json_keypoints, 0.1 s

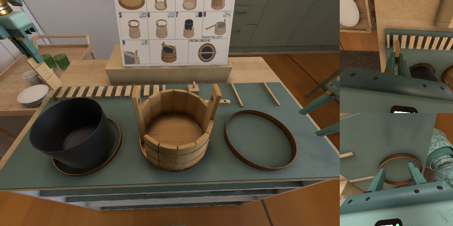R 408 -395 103, 0 33 -94, -100 0 0, 60. L 631 410 169, -1 -4 -100, -17 -98 4, 9. Base. Camera 202 -2 412, 62 -2 -78, -3 -100 0
{"right": {"points": [408.0, -434.9, 216.4, 448.0, -394.7, 103.3, 368.1, -395.1, 103.1]}, "left": {"points": [633.0, 414.5, 289.4, 628.8, 395.7, 170.0, 633.9, 424.4, 168.9]}, "base": [0.0, 0.0, 0.000]}

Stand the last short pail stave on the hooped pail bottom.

{"right": {"points": [408.0, -435.2, 216.3, 447.9, -395.0, 103.2, 368.0, -395.4, 103.1]}, "left": {"points": [620.0, 359.2, 297.8, 613.3, 347.4, 178.2, 623.0, 365.2, 177.6]}, "base": [0.0, 0.2, 0.000]}
